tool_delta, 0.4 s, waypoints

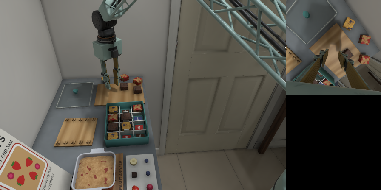R -166 593 918, 2 100 -2, 70 0 72, 47. Camera 677, 0 59 81, 100 0 0

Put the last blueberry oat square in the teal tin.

R629550507500503539500
